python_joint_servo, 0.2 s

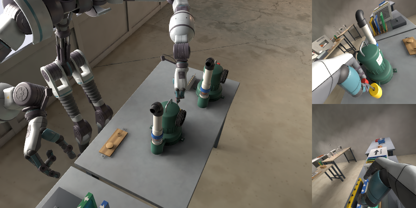R joints 21 66 3 127 22 -79 123, 663 -499 418, 74 21 -64, 26 -96 -1, 35, tips 21 20 153, 22 96 155, 9 55 93. L joints 92 65 -99 115 65 -36 14, 616 214 173, 0 -1 -100, -71 71 -1, 6, tips 23 -40 153, 24 -77 155, 9 -56 78. Torso joints 514. Base. Camera 1171 -657 1125, -45 55 -70, 77 64 1
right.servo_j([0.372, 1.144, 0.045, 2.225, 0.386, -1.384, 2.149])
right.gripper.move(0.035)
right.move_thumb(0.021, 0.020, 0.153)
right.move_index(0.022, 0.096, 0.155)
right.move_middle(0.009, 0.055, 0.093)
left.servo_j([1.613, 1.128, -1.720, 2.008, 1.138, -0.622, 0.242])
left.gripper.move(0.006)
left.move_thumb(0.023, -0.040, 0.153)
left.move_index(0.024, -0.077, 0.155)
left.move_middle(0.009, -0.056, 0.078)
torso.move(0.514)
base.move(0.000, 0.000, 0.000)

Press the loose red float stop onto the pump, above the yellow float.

right.move_thumb(0.022, 0.020, 0.153)
right.move_middle(0.009, 0.054, 0.093)
left.servo_j([1.600, 1.124, -1.721, 2.002, 1.127, -0.611, 0.246])
left.gripper.move(0.000)
left.move_thumb(0.024, -0.052, 0.150)
left.move_index(0.026, -0.064, 0.151)
